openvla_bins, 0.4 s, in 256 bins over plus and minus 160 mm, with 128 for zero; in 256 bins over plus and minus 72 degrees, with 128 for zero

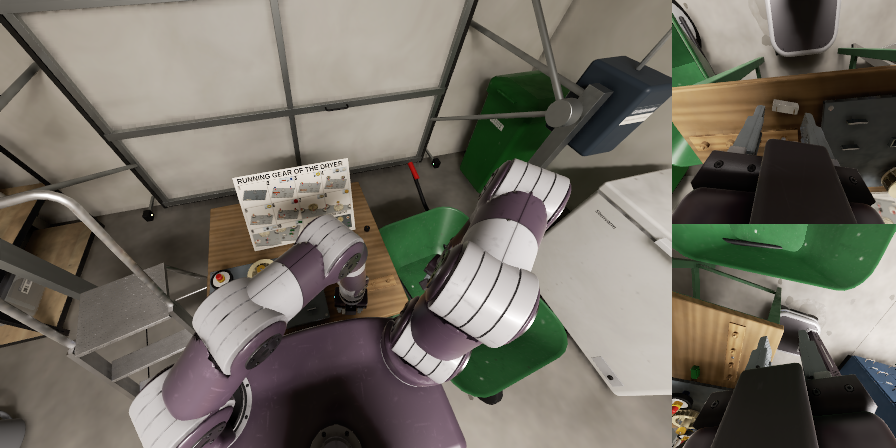R 305 194 790, 0 58 81, 69 59 -42, 41. L 44 275 835, 0 58 82, -100 -3 2, 53. Base. Camera 894, 0 -58 -82

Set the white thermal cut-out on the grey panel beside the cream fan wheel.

128 128 128 128 128 128 111 126 137 141 128 128 128 144 128 128 128
